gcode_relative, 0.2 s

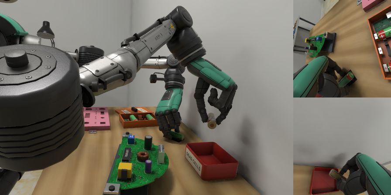R 659 -137 928, -1 -1 -100, 88 -47 0, 5, tips 15 33 124, 16 61 125, 7 45 63, -10 43 56, -22 42 50. L 633 32 820, 36 -11 -93, 76 61 22, 15, tips 15 -26 125, 15 -68 125, 6 -44 74, -10 -40 66, -21 -39 60. Base. Camera 420 -532 1071, 20 95 -23, 98 -20 6

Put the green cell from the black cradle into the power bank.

T1 G91 G1 X0.0 Y0.0 Z0.0 A0.0 B0.0 C0.0 S0.0
T2 G91 G1 X-0.3 Y-0.3 Z0.2 A0.0 B0.0 C0.0 S8.0
T2 M100 (thumb) 0.2 -4.5 0.0
T2 M100 (index) 0.1 2.1 0.3
